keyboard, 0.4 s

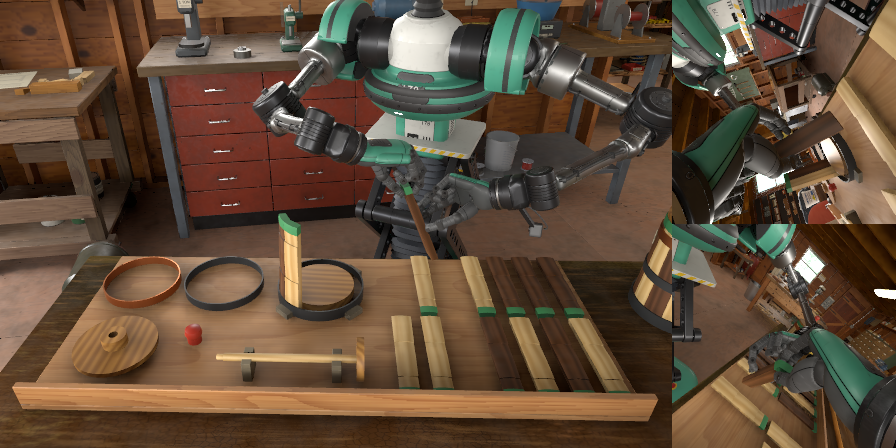R 127 438 855, 39 91 10, 89 -41 22, 9, tips 15 36 125, 21 60 127, 3 60 128, -10 40 66, -21 39 60. L 176 515 865, -87 45 -21, 24 0 -97, 34, tips 16 -23 124, 24 -72 125, 7 -72 125, -10 -43 56, -22 -41 51. Base. Camera 1440, 0 52 86, 100 1 0

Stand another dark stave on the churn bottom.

R> x9 L> z5 thumb 0 2 0 index -1 -1 0 middle 0 -1 0 ring 0 2 6 little 0 2 3
